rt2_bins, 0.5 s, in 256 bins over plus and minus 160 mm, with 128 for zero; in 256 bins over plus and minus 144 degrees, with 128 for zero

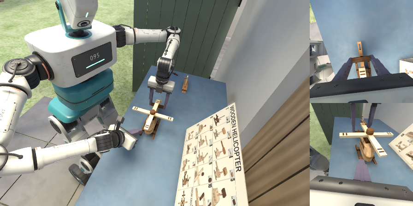R 397 5 38, 2 81 -59, 100 -2 0, 0. L 379 196 71, 0 0 -100, 95 31 0, 71. Base. Camera 691 -408 733, -35 63 -69, 82 57 11

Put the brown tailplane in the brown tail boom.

0 128 128 128 128 128 128 254 128 126 122 133 130 128 133 128 128 128
